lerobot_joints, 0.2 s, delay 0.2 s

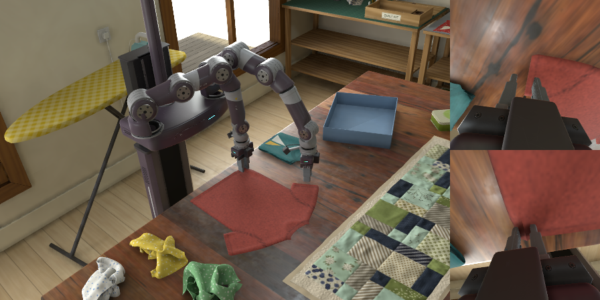R joints -62 76 -11 108 0 7 64, 240 151 15, 0 0 -100, -3 -100 0, 22. L joints 6 55 37 57 0 32 22, 521 241 45, 1 0 -100, 47 -88 0, 32. Torso joints 803. Base. Camera 1377 -995 1214, -61 56 -56, 72 69 -9
{"right_j1.pos": -62.2, "right_j2.pos": 75.6, "right_j3.pos": -11.0, "right_j4.pos": 108.0, "right_j5.pos": -0.2, "right_j6.pos": 7.0, "right_j7.pos": 64.4, "right_grip.pos": 23, "left_j1.pos": 6.4, "left_j2.pos": 54.6, "left_j3.pos": 36.6, "left_j4.pos": 56.7, "left_j5.pos": 0.0, "left_j6.pos": 31.7, "left_j7.pos": 21.7, "left_grip.pos": 34, "t1.pos": 802.9, "forward.pos": 0.0, "left.pos": 0.0, "turn_left.pos": 0.0}

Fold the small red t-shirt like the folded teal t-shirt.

{"right_j1.pos": -61.9, "right_j2.pos": 75.4, "right_j3.pos": -10.6, "right_j4.pos": 108.9, "right_j5.pos": -1.5, "right_j6.pos": 5.8, "right_j7.pos": 65.4, "right_grip.pos": 13, "left_j1.pos": 6.4, "left_j2.pos": 54.5, "left_j3.pos": 36.6, "left_j4.pos": 56.7, "left_j5.pos": 0.0, "left_j6.pos": 31.7, "left_j7.pos": 21.7, "left_grip.pos": 34, "t1.pos": 802.8, "forward.pos": -0.1, "left.pos": 0.2, "turn_left.pos": 0.0}
